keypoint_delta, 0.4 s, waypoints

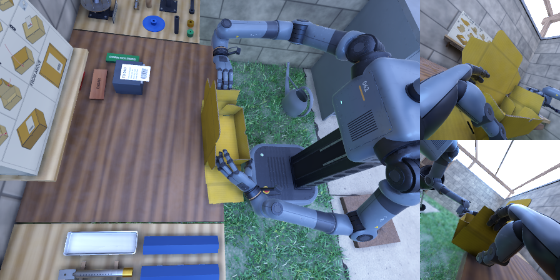R 189 787 568, 3 70 -71, 4 -71 -70, 62, tips 17 8 124, 27 86 125, 6 86 125, -16 86 121. L 232 807 278, -14 14 98, 88 46 6, 96, tips 17 34 109, 30 -112 120, 6 -113 122, -19 -118 116. Base. Camera 1636, 15 91 38, 99 -16 0

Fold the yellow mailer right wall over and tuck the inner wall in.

R495491481502498501505506506t500500500i500500500m500500500r500501500 L492503495502497501500501500t500482511i499513504m500507501r502512505 B500500500
